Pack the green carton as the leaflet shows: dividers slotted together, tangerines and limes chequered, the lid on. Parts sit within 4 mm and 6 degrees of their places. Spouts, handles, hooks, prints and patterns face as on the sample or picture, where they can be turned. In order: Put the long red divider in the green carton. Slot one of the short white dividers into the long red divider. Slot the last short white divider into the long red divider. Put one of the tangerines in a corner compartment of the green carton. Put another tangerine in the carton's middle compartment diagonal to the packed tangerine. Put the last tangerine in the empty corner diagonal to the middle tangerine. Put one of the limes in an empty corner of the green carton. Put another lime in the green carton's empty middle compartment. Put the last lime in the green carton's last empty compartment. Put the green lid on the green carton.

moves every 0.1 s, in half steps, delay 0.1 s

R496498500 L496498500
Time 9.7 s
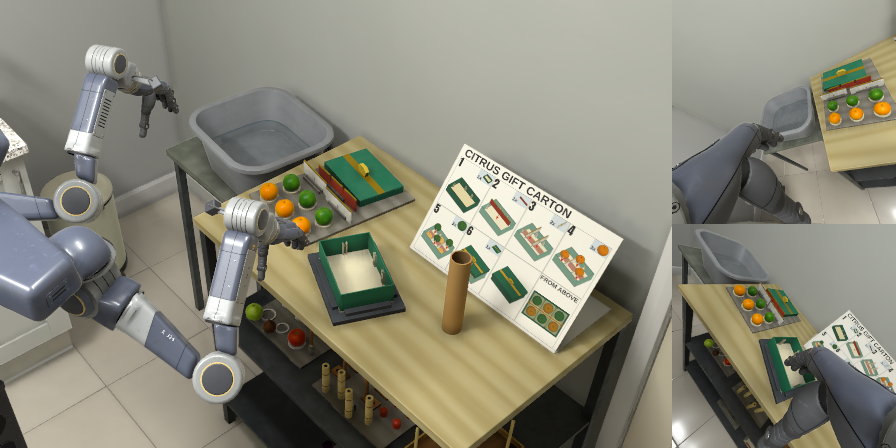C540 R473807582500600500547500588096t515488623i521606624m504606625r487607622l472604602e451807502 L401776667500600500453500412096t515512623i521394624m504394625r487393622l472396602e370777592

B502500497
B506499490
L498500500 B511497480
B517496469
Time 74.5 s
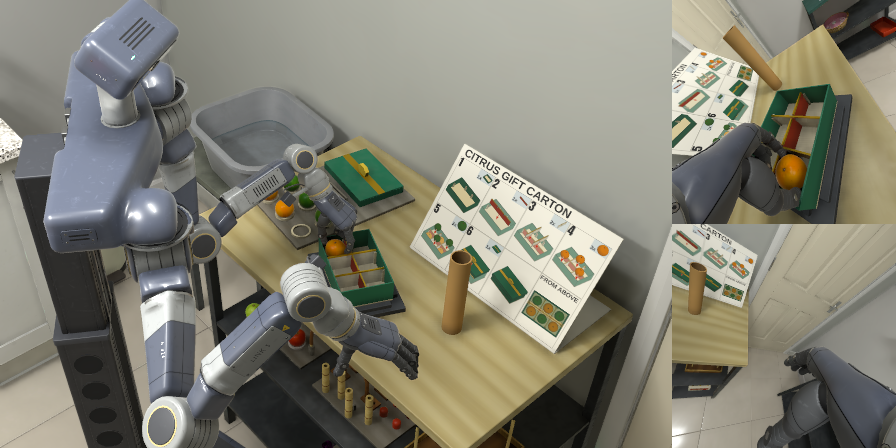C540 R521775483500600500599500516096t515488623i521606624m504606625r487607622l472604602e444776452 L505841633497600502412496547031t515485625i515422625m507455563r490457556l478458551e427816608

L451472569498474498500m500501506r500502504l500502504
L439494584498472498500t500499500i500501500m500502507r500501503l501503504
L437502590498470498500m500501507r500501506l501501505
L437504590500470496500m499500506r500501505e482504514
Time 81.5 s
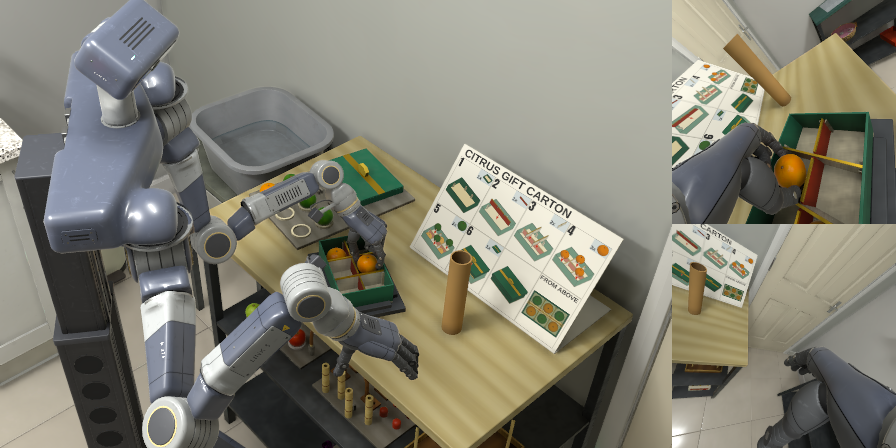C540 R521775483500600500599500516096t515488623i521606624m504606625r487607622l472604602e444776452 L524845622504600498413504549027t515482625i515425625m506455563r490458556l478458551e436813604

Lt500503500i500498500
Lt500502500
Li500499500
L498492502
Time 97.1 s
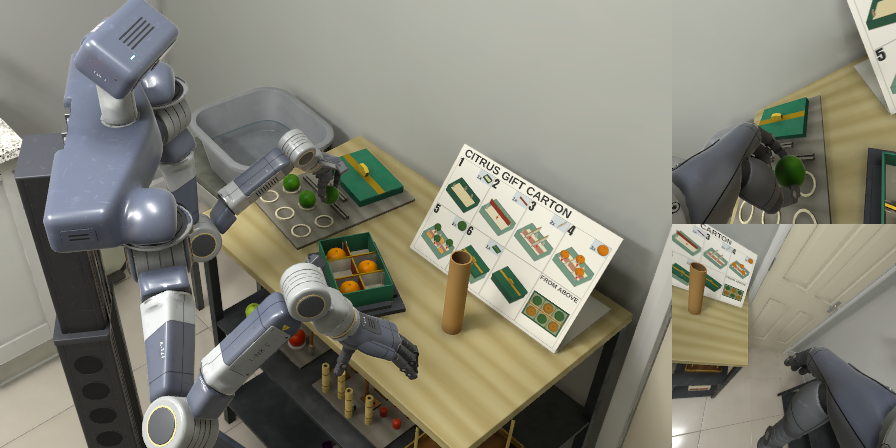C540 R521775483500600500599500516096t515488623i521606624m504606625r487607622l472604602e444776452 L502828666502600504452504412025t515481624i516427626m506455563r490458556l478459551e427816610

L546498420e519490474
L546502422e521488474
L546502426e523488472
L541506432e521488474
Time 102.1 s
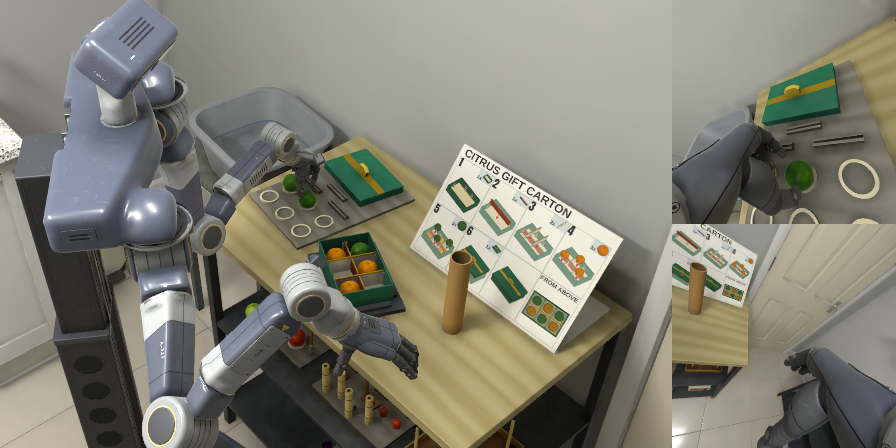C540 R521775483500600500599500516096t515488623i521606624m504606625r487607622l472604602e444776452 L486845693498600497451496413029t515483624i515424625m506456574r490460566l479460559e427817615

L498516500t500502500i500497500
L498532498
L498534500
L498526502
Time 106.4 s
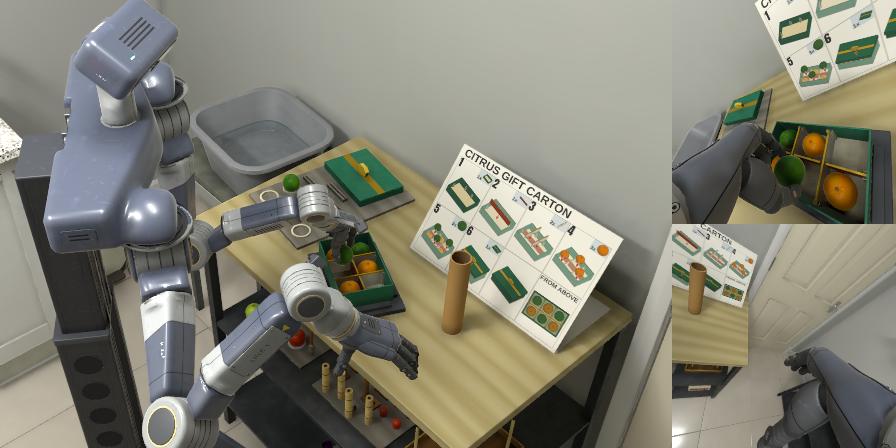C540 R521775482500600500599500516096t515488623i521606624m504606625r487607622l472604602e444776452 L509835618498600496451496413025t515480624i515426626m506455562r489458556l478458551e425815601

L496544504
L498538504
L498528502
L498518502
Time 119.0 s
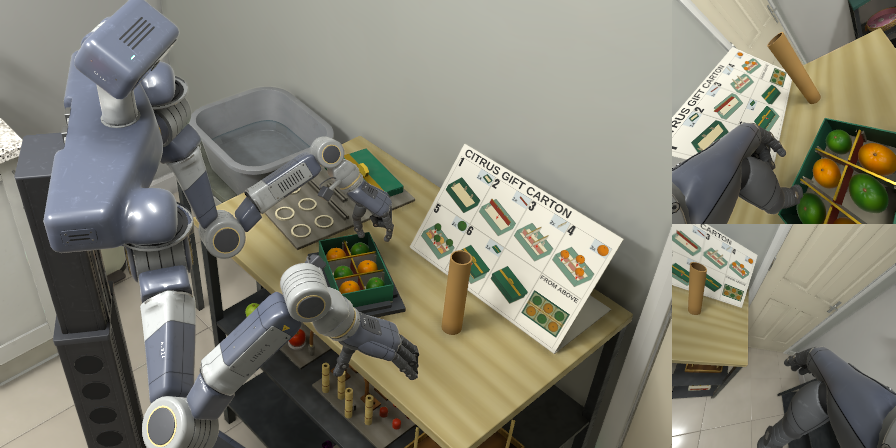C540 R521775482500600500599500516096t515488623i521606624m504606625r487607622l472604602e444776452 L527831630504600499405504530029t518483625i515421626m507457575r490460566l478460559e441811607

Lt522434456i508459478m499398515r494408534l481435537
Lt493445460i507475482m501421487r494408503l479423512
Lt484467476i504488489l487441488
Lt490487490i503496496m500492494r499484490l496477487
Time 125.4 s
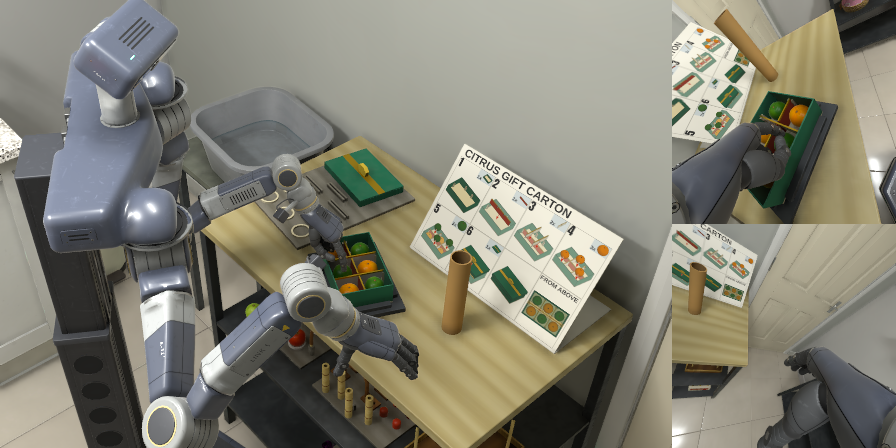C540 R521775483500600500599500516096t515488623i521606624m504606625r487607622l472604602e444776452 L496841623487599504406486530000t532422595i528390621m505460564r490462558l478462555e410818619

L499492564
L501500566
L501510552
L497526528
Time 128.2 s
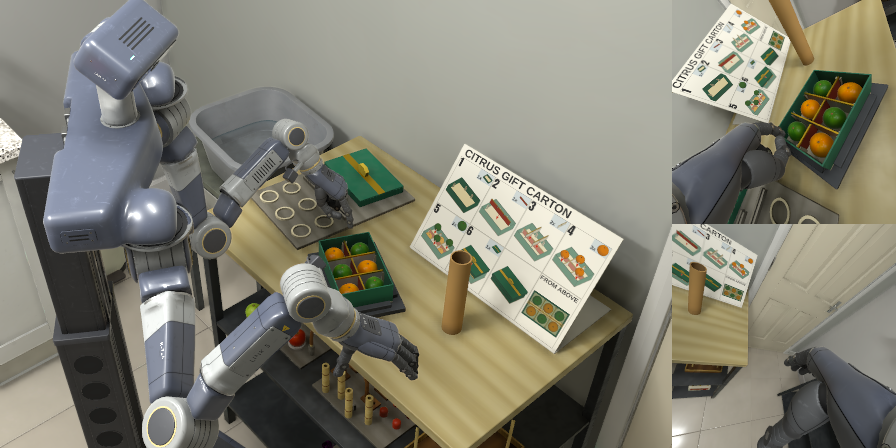C540 R521775482500600500599500516096t515488623i521606624m504606625r487607622l472604602e444776452 L500832650488599502402488518000t532422595i529390622m505460564r490462558l478462555e433815611

L502496516500496500500
hold
hold
hold
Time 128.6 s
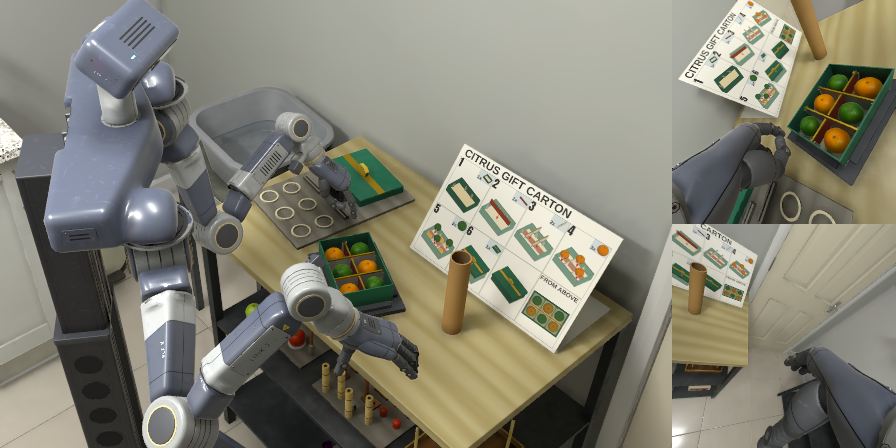C540 R521775483500600500599500516096t515488623i521606624m504606625r487607622l472604602e444776452 L501831655489599502402488514000t532422595i529390622m505460564r490462558l478462555e437814612

hold
hold
L500500502
hold
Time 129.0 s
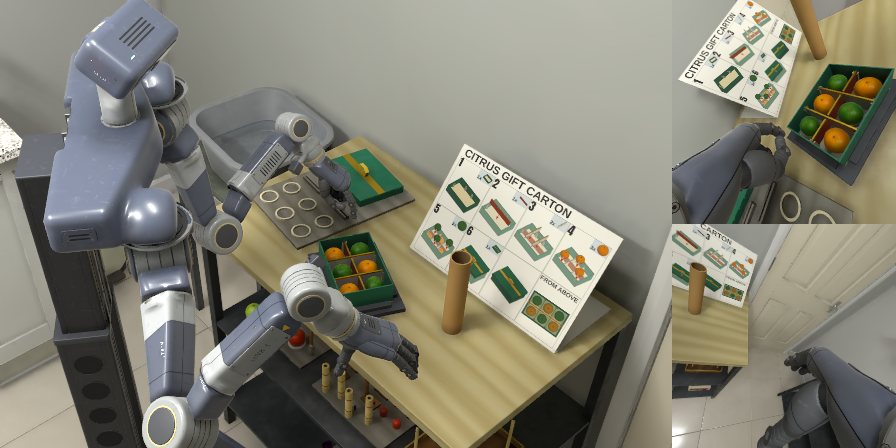C540 R521775483500600500599500516096t515488623i521606624m504606625r487607622l472604602e444776452 L501831655489599502402488514000t532422595i529390622m505460564r490462558l478462555e437814612

hold
L498502498
L508506479
L518510458
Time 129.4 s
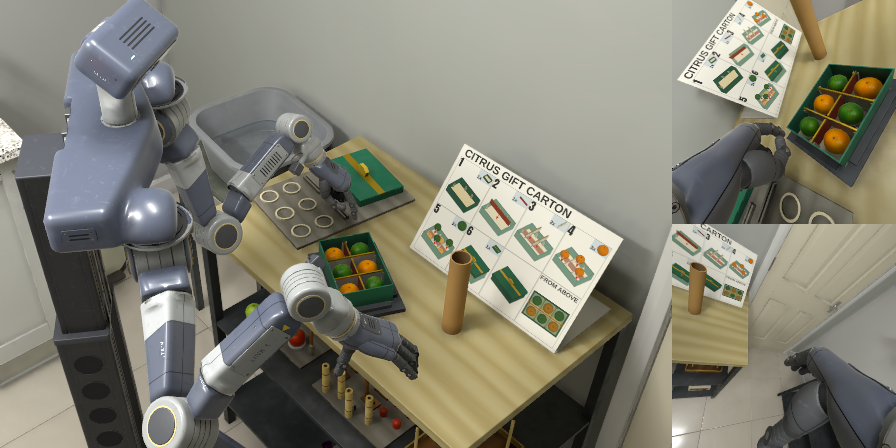C540 R521775483500600500599500516096t515488623i521606624m504606625r487607622l472604602e444776452 L502832654489599502402488514000t532422595i529390622m505460564r490462558l478462555e437814612

L524512446
L526512442500500502500
L528512443
L526514444e494498483
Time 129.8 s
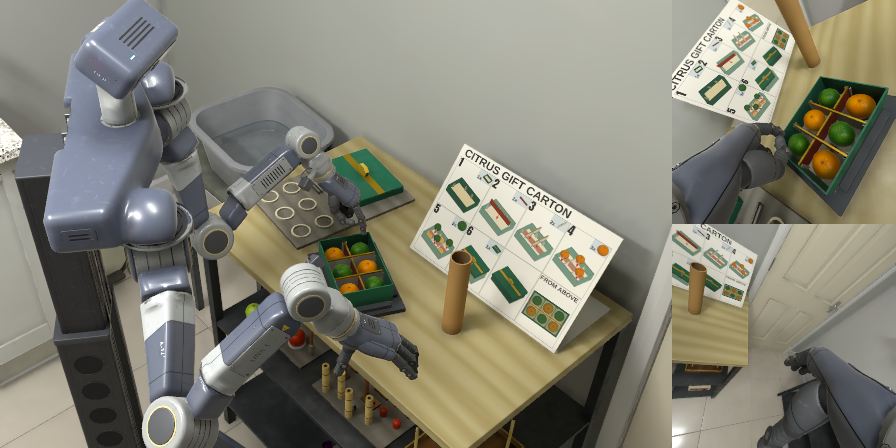C540 R521775482500600500599500516096t515488623i521606624m504606625r487607622l472604602e444776452 L508834642487599502402487514000t532422595i529390622m505460564r490462558l478462555e433815610

L524514446
L525512448500500500500
L523514452500500502500
L516518461
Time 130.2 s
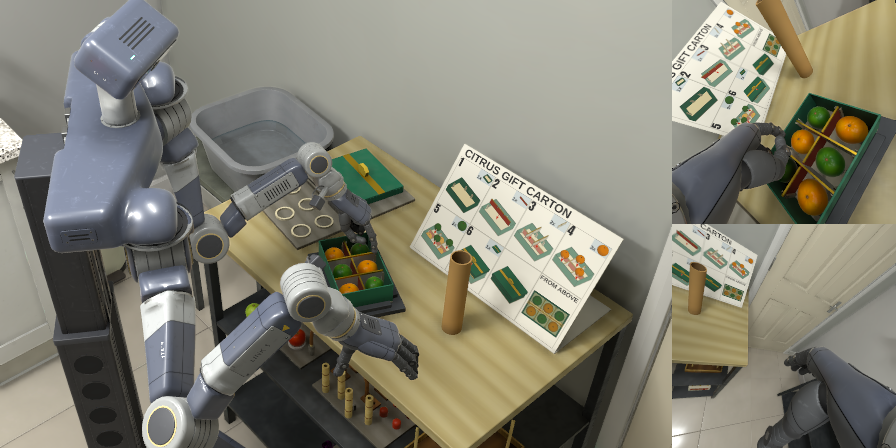C540 R521775482500600500599500516096t515488623i521606624m504606625r487607622l472604602e444776452 L514838630487599502402487514000t532422595i529390622m505460564r490462558l478462555e432814607

L508526479
L500530496
L498526502
L496518504
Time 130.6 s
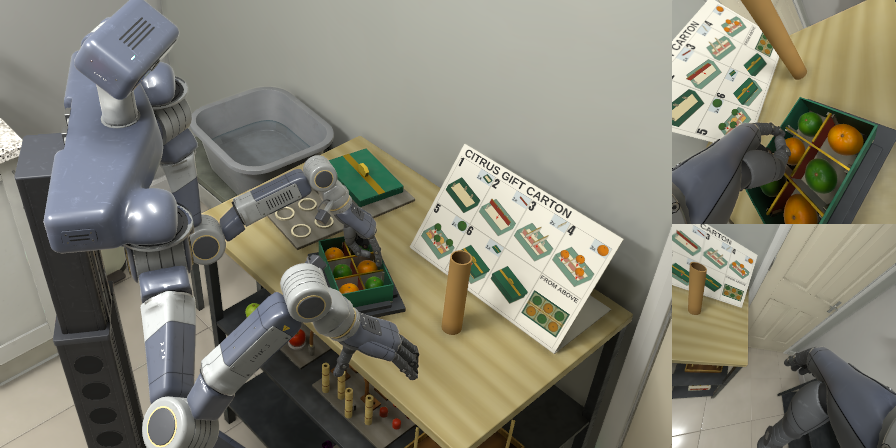C540 R521775482500600500599500516096t515488623i521606624m504606625r487607622l472604602e444776452 L516844625486599502402486514000t532422595i529390622m505460564r490462558l478462555e430815606

L494510503
L494502503
hold
L496496502
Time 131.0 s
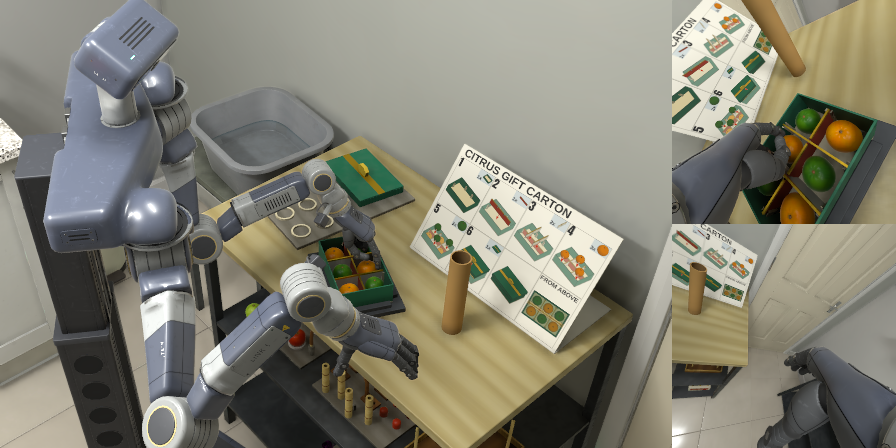C540 R521775483500600500599500516096t515488623i521606624m504606625r487607622l472604602e444776452 L515845626486599502402486514000t532422595i529390621m505460564r490462558l478462555e428815607

L498484502
L496472500
L487468487
L475472473
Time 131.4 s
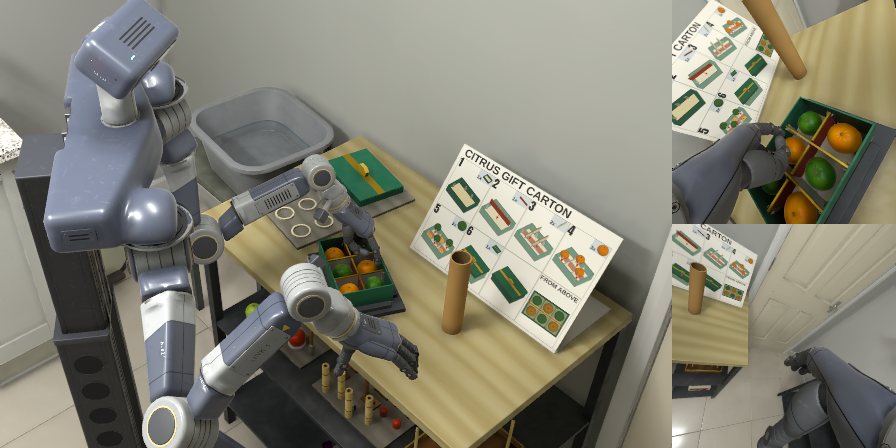C540 R521775483500600500599500516096t515488623i521606624m504606625r487607622l472604602e444776452 L515841625486599502402486514000t532422595i529390621m505460564r490462558l478462555e429815607

L464484462
L458494456
L455500451
L455500451
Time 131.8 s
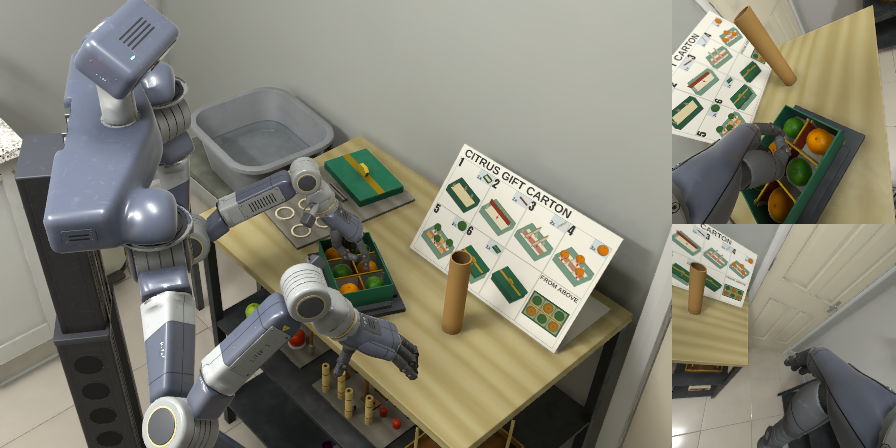C540 R521775482500600500599500516096t515488623i521606624m504606625r487607622l472604602e444776452 L508838617487599502402486514000t532422595i529390621m505460564r490462558l478462555e422817609

L455500451
L457500453
L462506458
L469512467
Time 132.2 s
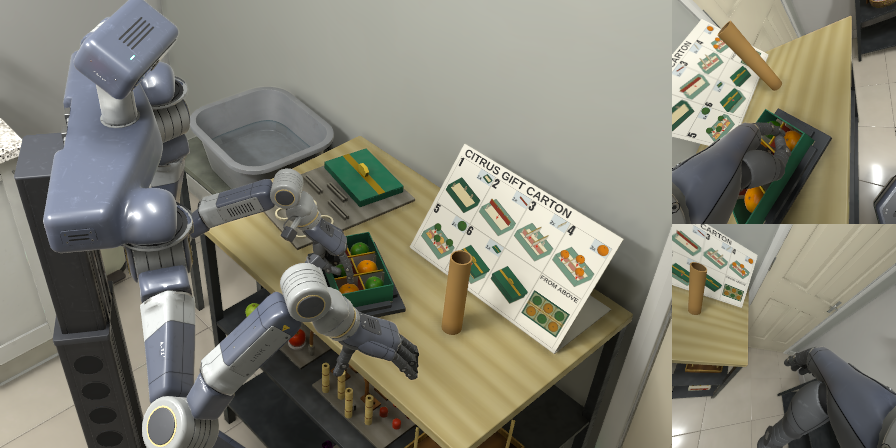C540 R521775483500600500599500516096t515488623i521606624m504606625r487607622l472604602e444776452 L499839606487599502402486514000t532422595i529390621m505460564r490462558l478462555e411818618

L480522482
L492530497
L498528502
L498520502
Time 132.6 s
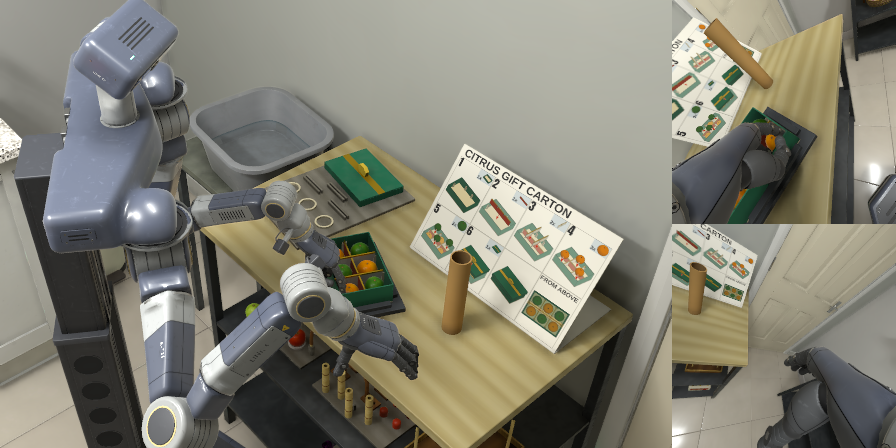C540 R521775482500600500599500516096t515488623i521606624m504606625r487607622l472604602e444776452 L494843601486599502402486514000t532422595i529390621m505460564r490462558l478462555e407818624

L498510504
L500502504
L501500506
hold
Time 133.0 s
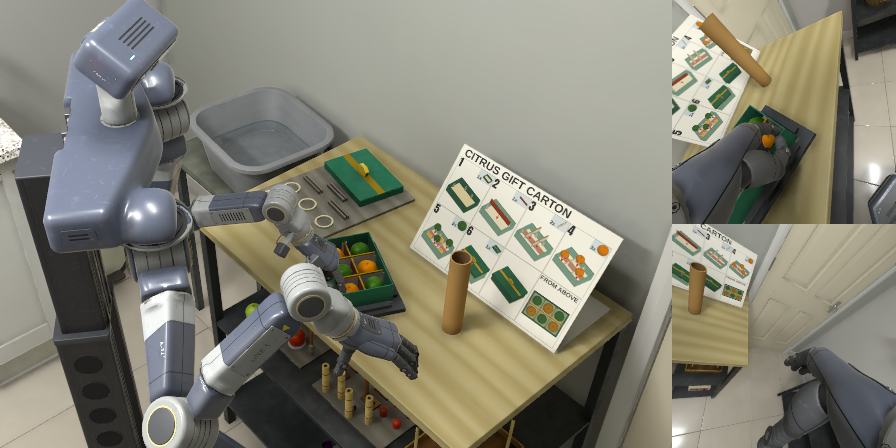C540 R521775483500600500599500516096t515488623i521606624m504606625r487607622l472604602e444776452 L495846602486599502402486514000t532422595i529390621m505460564r490462558l478462555e406818625

L500498504
L498494502
L496480502
L498464504
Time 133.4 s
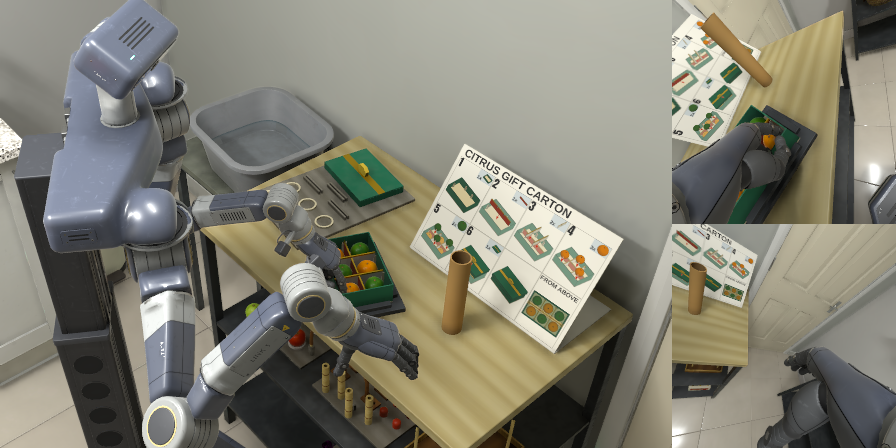C540 R521775483500600500599500516096t515488623i521606624m504606625r487607622l472604602e444776452 L495845602486599502402486514000t532422595i529390621m505460564r490462558l478462555e406818624

L502450520500496498500
L506444539500490498500
L513462568500486498500
L519482590500486498500
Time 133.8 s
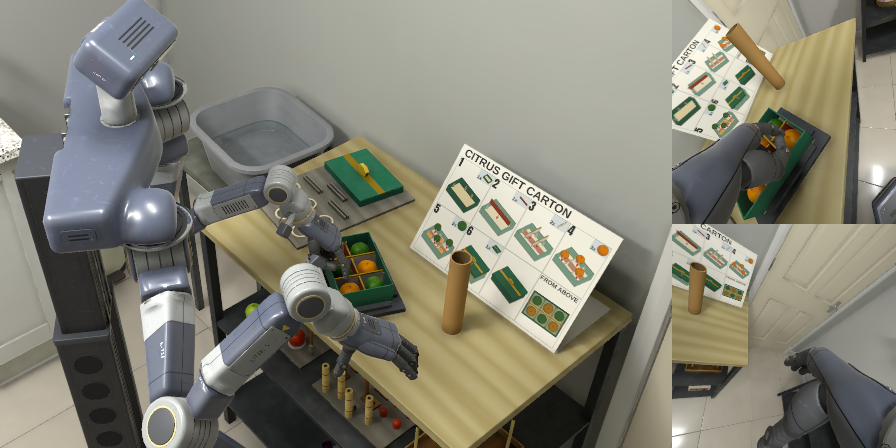C540 R521775482500600500599500516096t515488623i521606624m504606625r487607622l472604602e444776452 L496835608488599501401488509000t532422595i529390621m505460564r490462558l478462555e410818620

L520492599498486498500e529498469
L520492597498486496500e538496466
L519492590500488496500
L518492582502488496500
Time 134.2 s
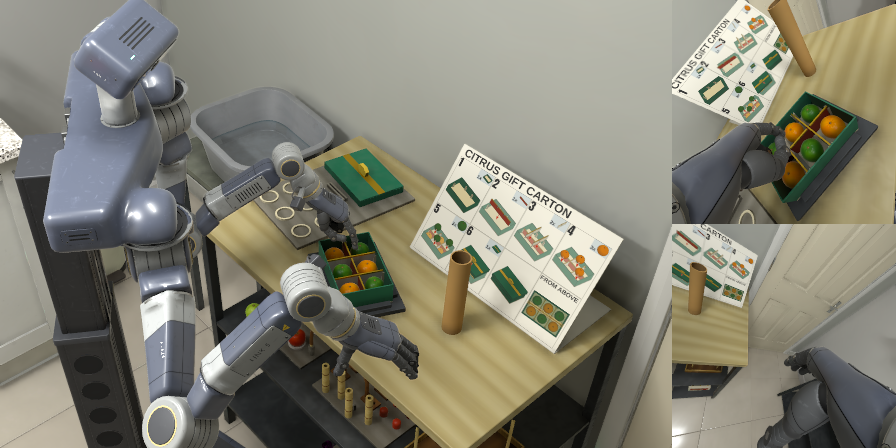C540 R521775483500600500599500516096t515488623i521606624m504606625r487607622l472604602e444776452 L501833629489599499401489499000t532422595i529390621m505460564r490462558l478462555e416818613

L515494572502490498500
L510496559500492498500
L505496535
hold
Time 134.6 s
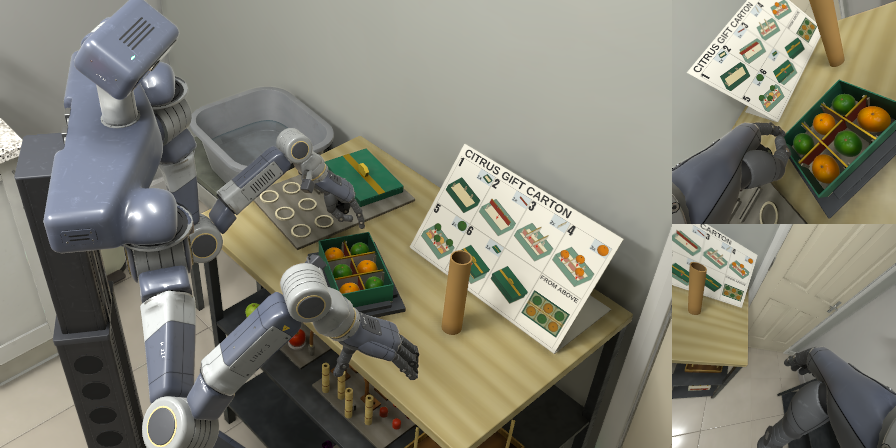C540 R521775482500600500599500516096t515488623i521606624m504606625r487607622l472604602e444776452 L505832643491600498401491492000t532422595i529390621m505460564r490462558l478462555e427816609

hold
hold
hold
hold
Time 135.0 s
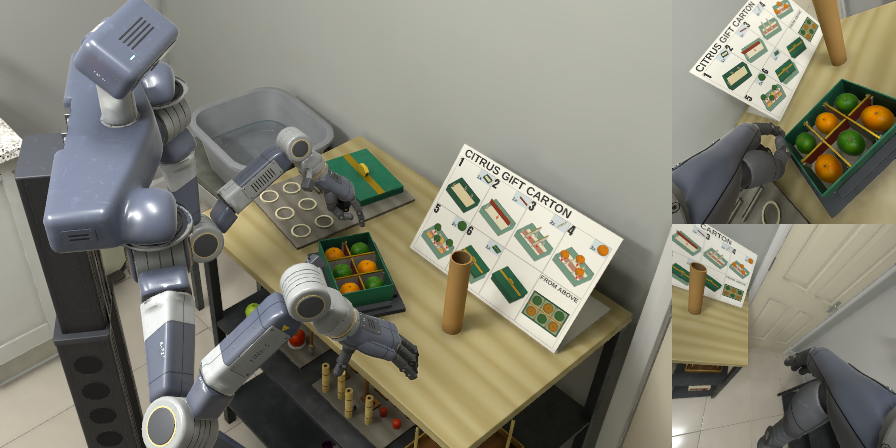C540 R521775482500600500599500516096t515488623i521606624m504606625r487607622l472604602e444776452 L505831644491600499401491492000t532422595i529390621m505460564r490462558l478462555e428816609

Lt500502502m500500501
Lt499516516i499501501m500502512r500500501
Lt494543529i497503502m500490541r500500502l500500501
Lt489568529i496504503m500459557r500499505l501500502
Lt486573514i496503502m501435547l501499504
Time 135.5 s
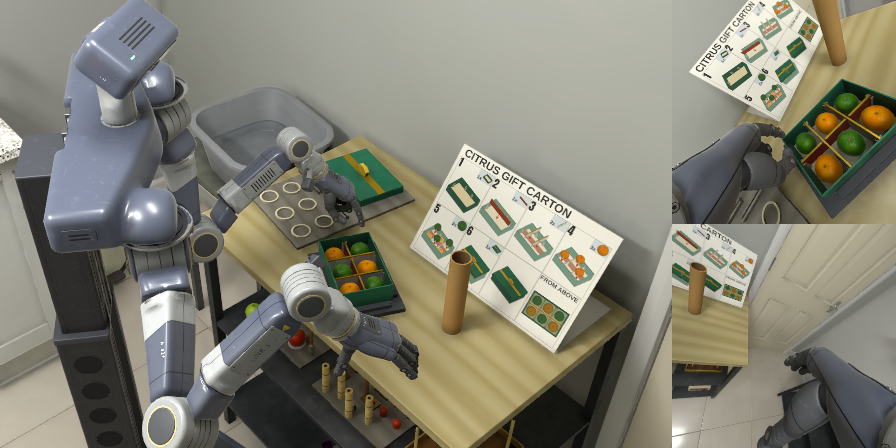C540 R521775483500600500599500516096t515488623i521606624m504606625r487607622l472604602e444776452 L505831644491600499401491492006t530447617i527391623m504460591r490462560l478463555e428816609

Lt488551500m501443521r500499504
Lt492528495r500498504l500499503
Lm500489499l500499501
Lr500499501
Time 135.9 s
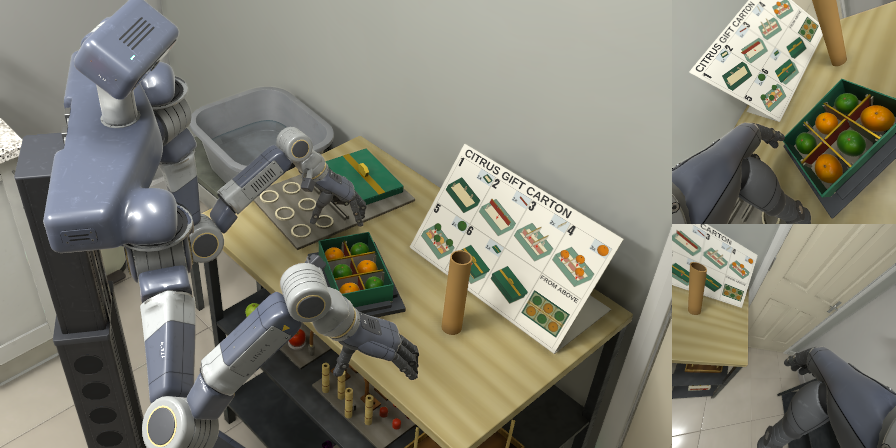C540 R521775483500600500599500516096t515488623i521606624m504606625r487607622l472604602e444776452 L505831644491600499401491492096t516510624i524394624m506396625r491460565l478462559e428816609

hold
L502500520500496500500t500489501i500508501m500510500
L509502551500492498500i500512501m500512500
L516504580500490496500t500485501i500513501m500512500
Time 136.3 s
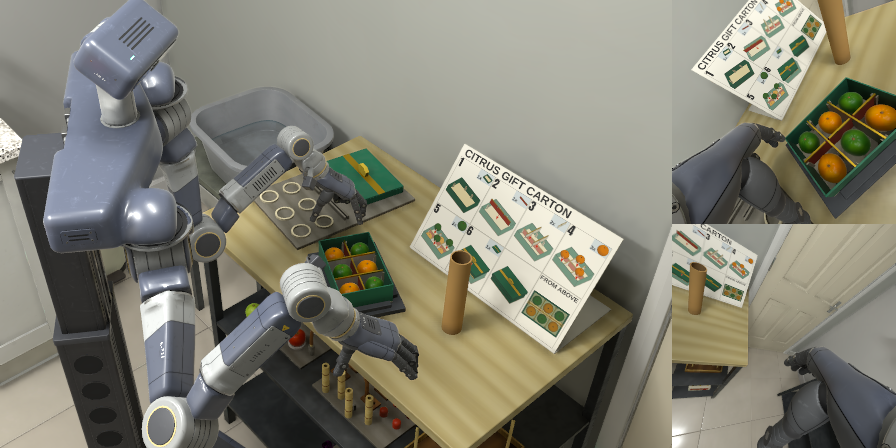C540 R521775482500600500599500516096t515488623i521606624m504606625r487607622l472604602e444776452 L505831645491600499401491491096t515510624i524396625m506396625r491460566l479461559e429816609

L520504597500486496500t500488500i500512500m500512500
L522504603500484498500t500487500i500512500m500512500e577472514
L521502605502484496500t500487500i500511500m500512500e574470522
L521502605502484496500t500487500i500512500m500512500e565470533
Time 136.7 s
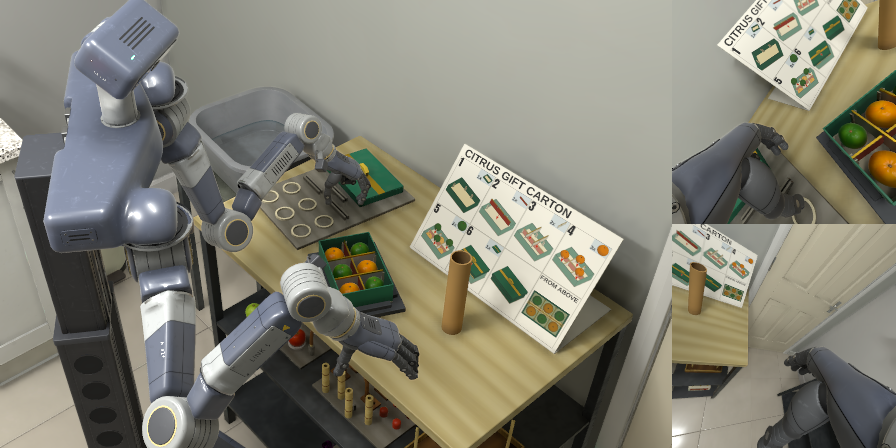C540 R521775483500600500599500516096t515488623i521606624m504606625r487607622l472604602e444776452 L511832668494600498402493479061t515491624i523415625m506415625r491460566l479461559e443811611

L519502605502484496500t500489500i500512500m500512500e560468544
L519502605502484496500t500491500i500512500m500512500e553466550
L522504603502484496500t500492500i500506500m500505500e549466555
L522504603502486496500t500498500i500505500m500505500e542464559
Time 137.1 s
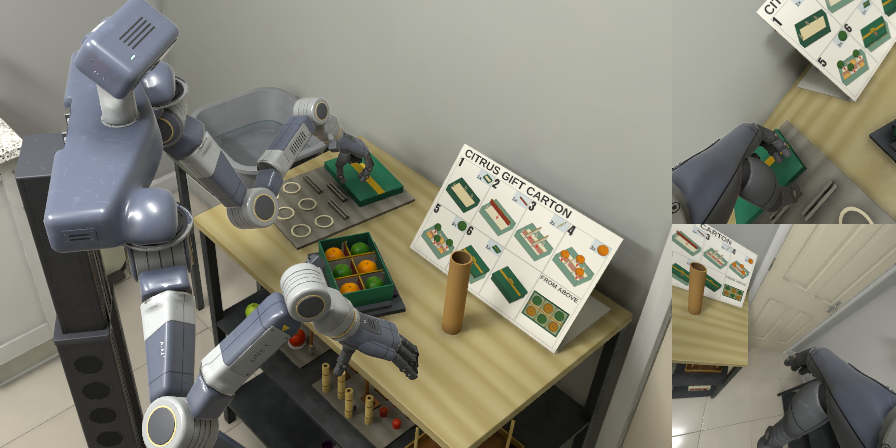C540 R521775483500600500599500516096t515488623i521606624m504606625r487607622l472604602e444776452 L515833688496600498405495469036t515479624i524428626m506428625r491460566l479461559e457804620

L522504603502486496500t500497500e536462564
L522506599502484496500t500498499i500503499m500503499e528462565
L519510590504484496500t500498500i500501500m500501500e520464562
L513524568504488496500
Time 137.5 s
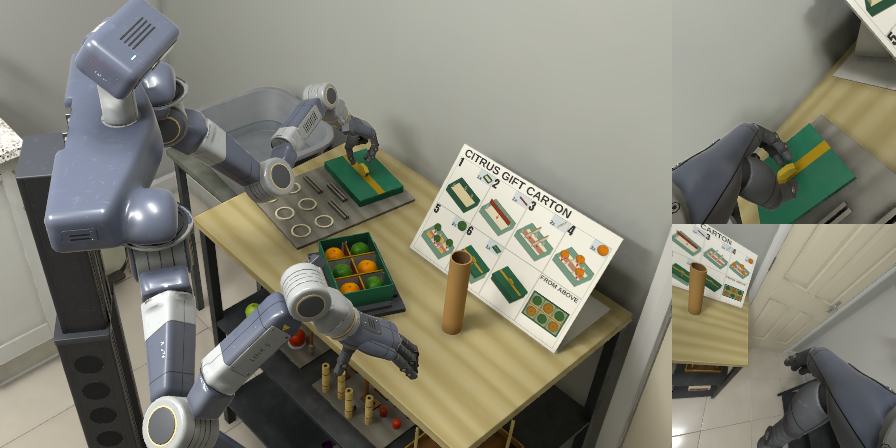C540 R521775483500600500599500516096t515488623i521606624m504606625r487607622l472604602e444776452 L521834711498600498409498458027t515474624i523433625m506433625r491460566l479461559e466795635

L506542537502490496500
L503542514
hold
L498504498502498500500
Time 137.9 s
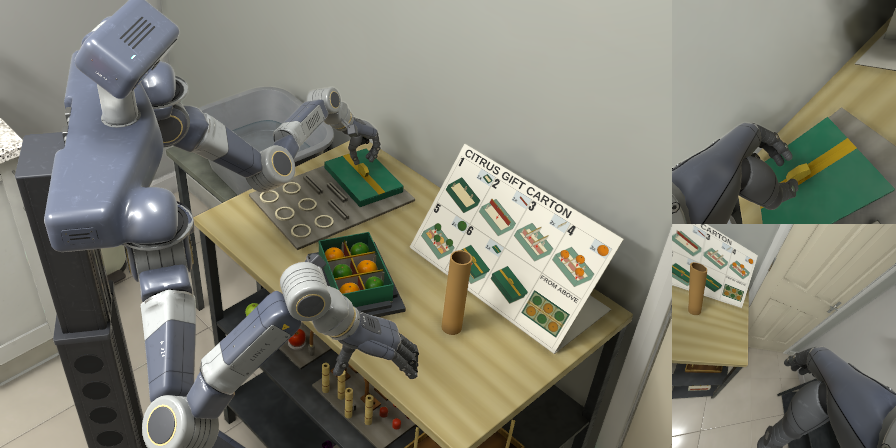C540 R521775483500600500599500516096t515488623i521606624m504606625r487607622l472604602e444776452 L523842721500600499412500452026t515474624i524433626m506433625r491460566l479461559e466792642

hold
hold
L498516498
L500534498
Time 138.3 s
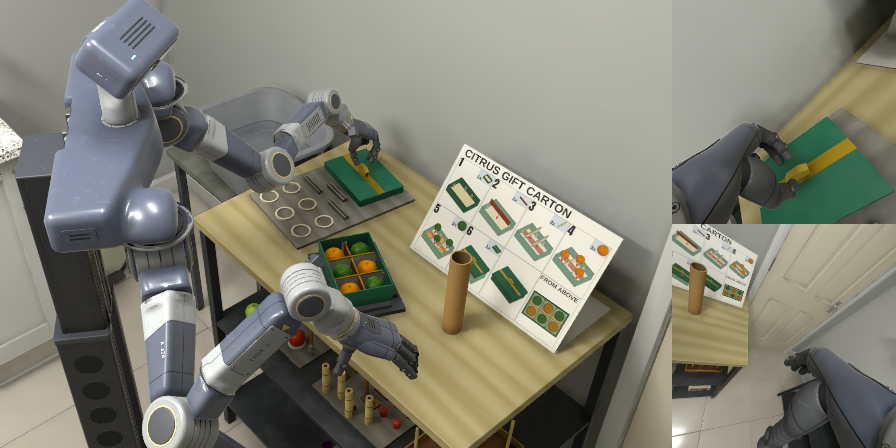C540 R521775483500600500599500516096t515488623i521606624m504606625r487607622l472604602e444776452 L523843721500600501413500451026t515474624i524433626m506433625r491460566l479461559e466793642

L498534500
L498526500
L498514500
hold
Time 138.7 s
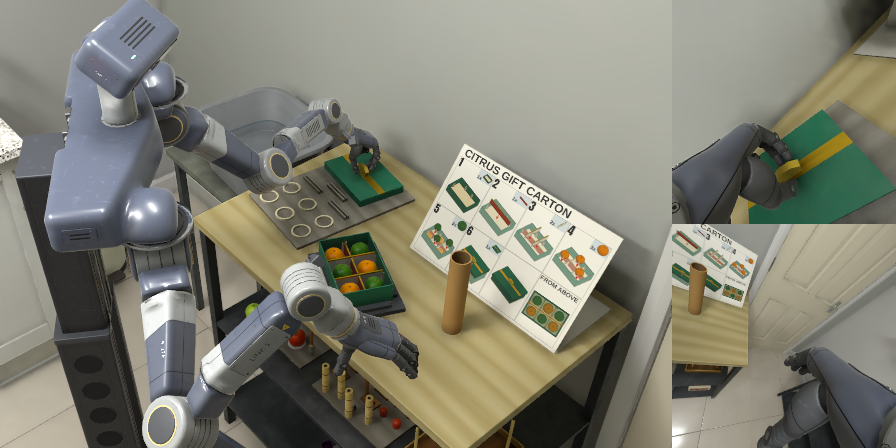C540 R521775483500600500599500516096t515488623i521606624m504606625r487607622l472604602e444776452 L524850721500600500413500451026t515474624i524433626m506433625r491460566l479461559e464794642

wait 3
L498498500
hold
hold
L498498500t500496500i500505500m500504500
Lt500495500i500506500m500505500
Lt500495500i500506500m500505500
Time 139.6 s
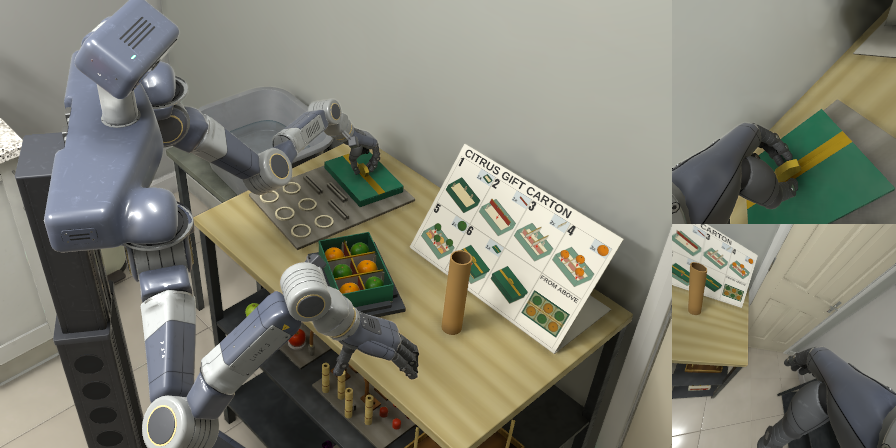C540 R521775483500600500599500516096t515488623i521606624m504606625r487607622l472604602e444776452 L524850721500600500413500451022t515472624i524435626m506435626r491460566l479461559e464794642

L498498500t500495500i500506500m500505500
Lt500496500i500506500m500505500
Lt500495500i500506500m500505500
Lt500495500i500507500m500506500
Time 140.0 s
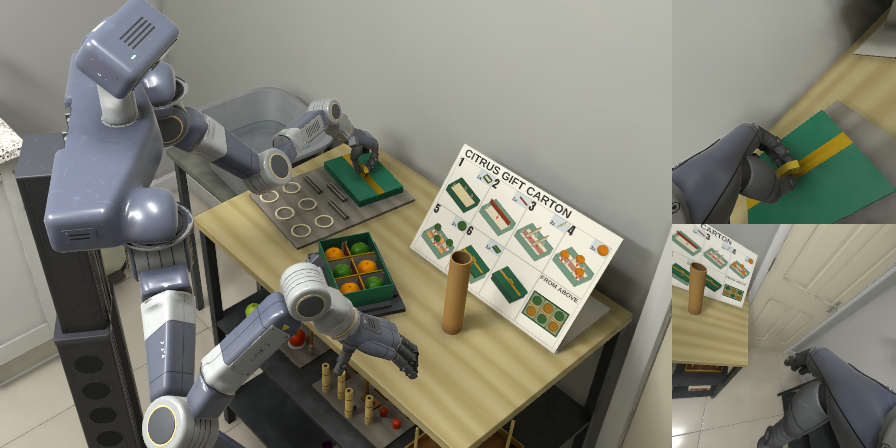C540 R521775483500600500599500516096t515488623i521606624m504606625r487607622l472604602e444776452 L524850721500600500413500451010t515466625i524442626m506441626r491460566l479461559e464794642

Lt500500499i500501500m500506500
Lt500494498i499504498m500502498
Lt501485495i498507497m500504497r499500498l500500498
Lt502476492i498510496m500507495r499500497l501500497
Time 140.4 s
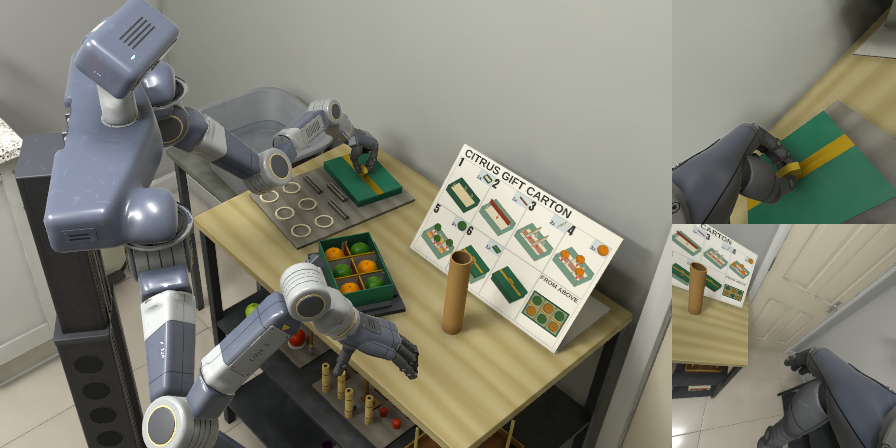C540 R521775483500600500599500516096t515488623i521606624m504606625r487607622l472604602e444776452 L524849720500600500413500451009t515468625i524444626m506444626r491460566l479461559e464794642

Lt503476491i498511495m499509495
L498496500i498512495m499510495r500500497l501499497
L498478500i497512495r500500497
L498456500l500499498
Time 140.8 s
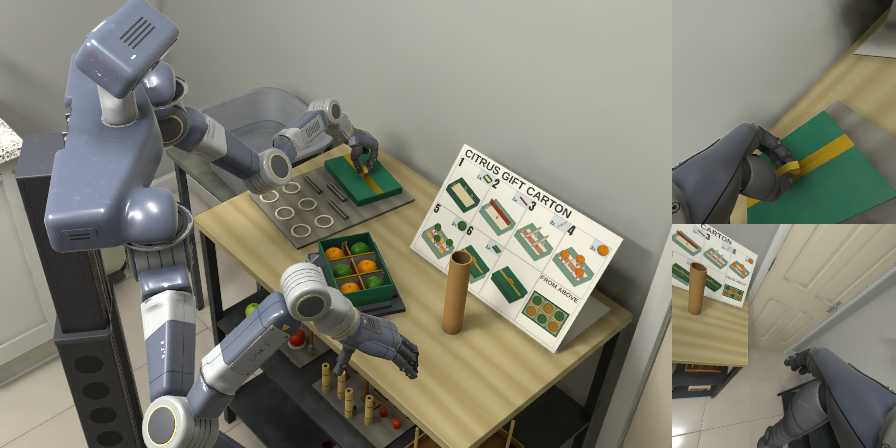C540 R521775483500600500599500516096t515488623i521606624m504606625r487607622l472604602e444776452 L524849720500600500413500451006t515465624i524444626m506444625r490460562l479461556e464794642

L496432498r500499497l500500498
L495414493e521482492
L495414471498502498500r500499497l500499498e519488476
L494430443498506498500e508504459
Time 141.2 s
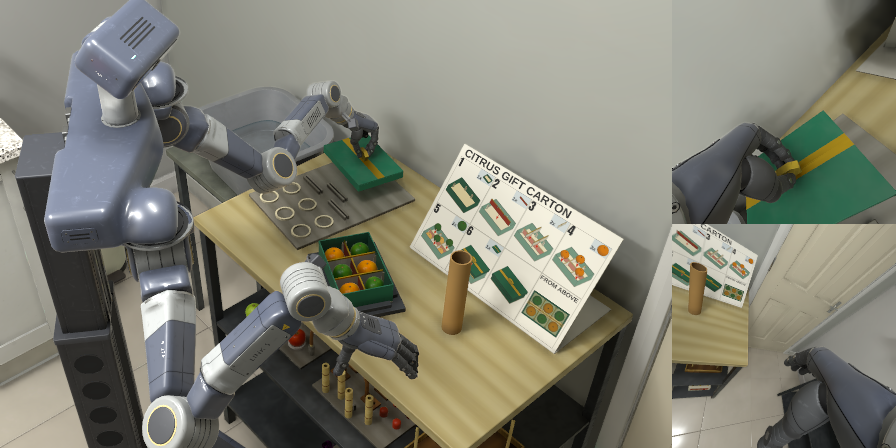C540 R521775483500600500599500516096t515488623i521606624m504606625r487607622l472604602e444776452 L523833719500600501413501451006t515465624i524444626m506444625r490459559l479460553e467792640

L490460419500508498500e492524439
L490486402500506498500r500499498l500499499e479536430
L488500398498506498500e467538428
L488502398498506498500e461536432
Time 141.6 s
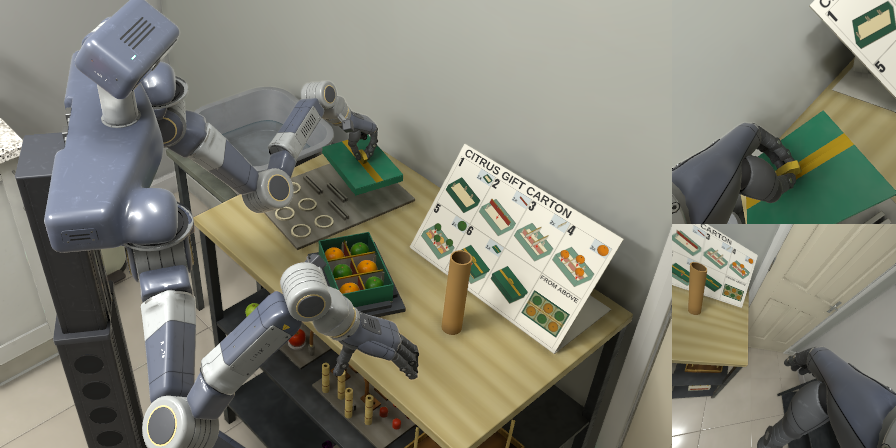C540 R521775483500600500599500516096t515488623i521606624m504606625r487607622l472604602e444776452 L522826703502600501411502455006t515465624i524444626m506444625r490459557l478459552e465797627

L488502398498508498500
L490502398498508498500
L488502398498506498500
L488502398498506498500
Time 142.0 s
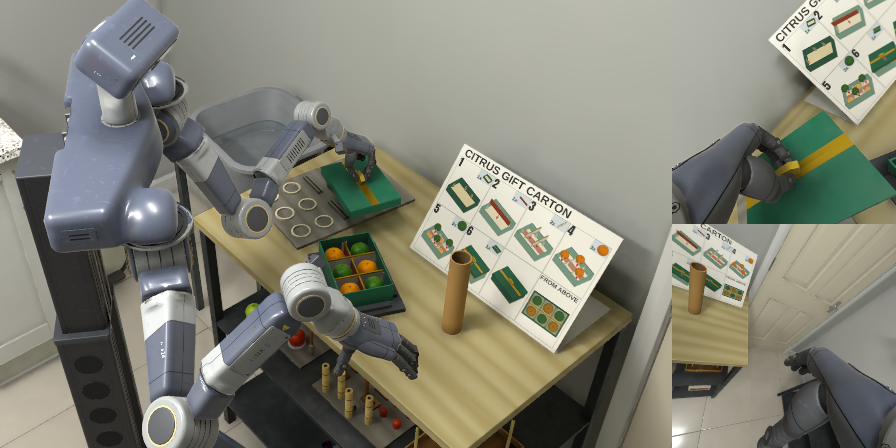C540 R521775483500600500599500516096t515488623i521606624m504606625r487607622l472604602e444776452 L520826677504600500408504460006t515465624i524444626m506444625r490458556l478458551e454805613

L490502400498506498500e440524462
L490502400498508498500
L488502400498508498500
L488500402498506498500
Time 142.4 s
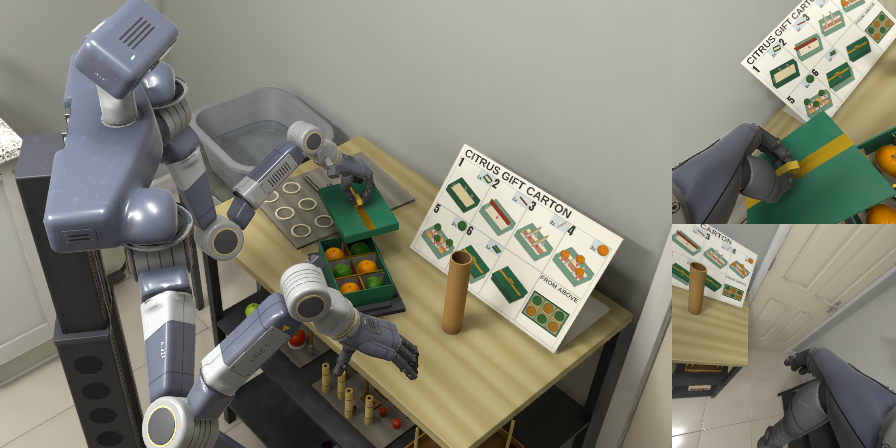C540 R521775482500600500599500516096t515488623i521606624m504606625r487607622l472604602e444776452 L518826657506600500407506464006t515465624i524444626m506444625r490458556l478458551e439812605

L488500402498506498500
L490502402498506500500
L491502413498506500500
L492502423498506498500e467506505
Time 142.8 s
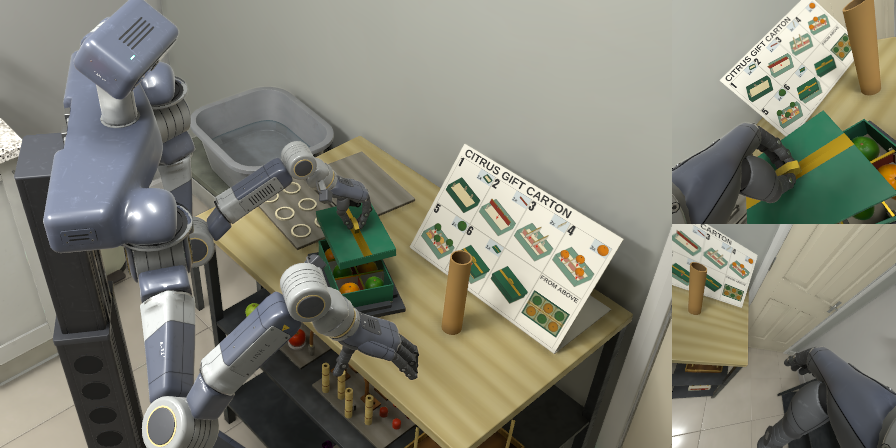C540 R521775483500600500599500516096t515488623i521606624m504606625r487607622l472604602e444776452 L516826632508600499405507469006t515465624i524444626m506444625r490458556l478458551e424816605

L492510443
L494518463498504500500
L496514483
hold
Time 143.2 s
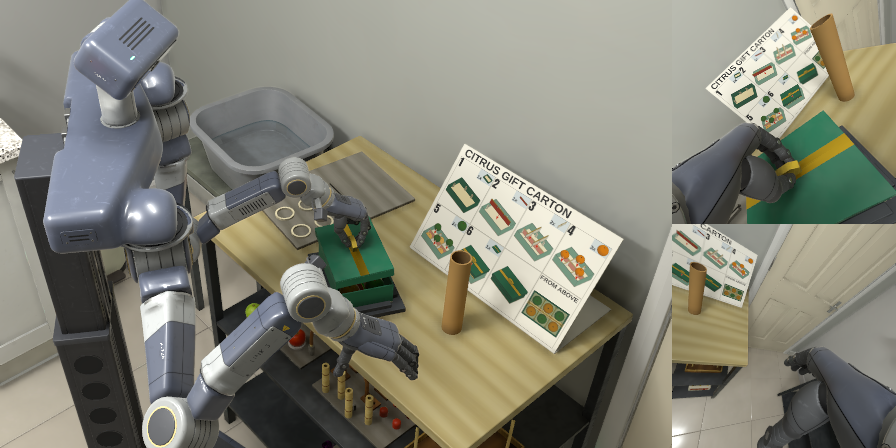C540 R521775482500600500599500516096t515488623i521606624m504606625r487607622l472604602e444776452 L515829621509600498404508472006t515465624i524444626m506444625r490458556l478458551e418817608

hold
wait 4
L498500504
hold
hold
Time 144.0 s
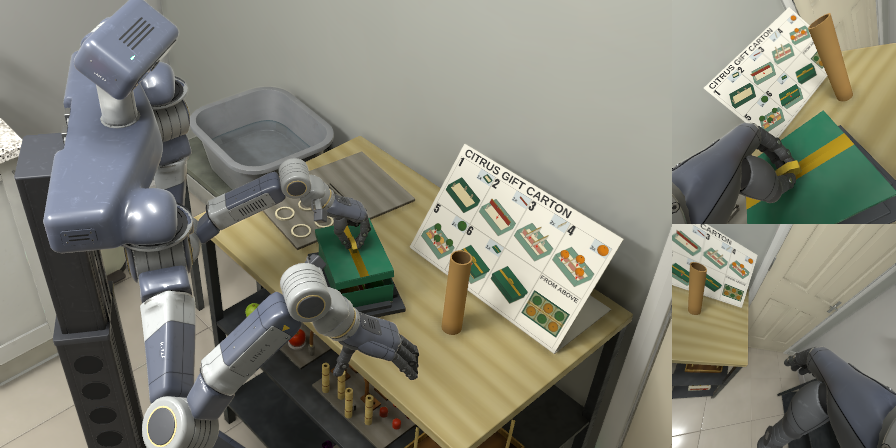C540 R521775483500600500599500516096t515488623i521606624m504606625r487607622l472604602e444776452 L515830621509600498404508472006t515465624i524444626m506444625r490458556l478458551e417817608

hold
L498504502500498500500
L498510502500496500500
L498512502
L498510502
